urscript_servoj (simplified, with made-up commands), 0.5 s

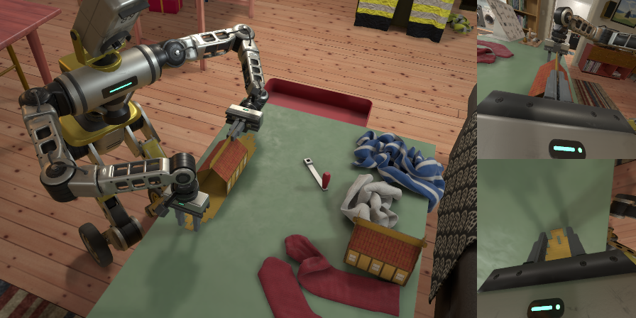R joints 85 18 -81 74 -97 96 -59, 520 -73 741, 0 0 -100, -91 -40 0, 38. L joints 29 84 -48 120 6 33 -114, 406 183 837, 41 -91 -2, -91 -41 0, 2. Torso joints 193. Base. Camera 1144 -462 1663, -54 49 -68, 67 74 0
right: servoj([1.4858, 0.3142, -1.4209, 1.2840, -1.6863, 1.6688, -1.0289])
right: rq_move(168)
left: servoj([0.4979, 1.4737, -0.8316, 2.0925, 0.1080, 0.5794, -1.9928])
left: rq_move(250)
set_torso([0.193])
set_base([0.000, 0.000, 0.0000])

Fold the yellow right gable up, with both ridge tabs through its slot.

right: servoj([1.4665, 0.3155, -1.4291, 1.2814, -1.6971, 1.6476, -1.0327])
left: servoj([0.4974, 1.4697, -0.8327, 2.0875, 0.1036, 0.5836, -1.9940])
left: rq_move(214)
set_base([0.000, 0.000, -0.0004])
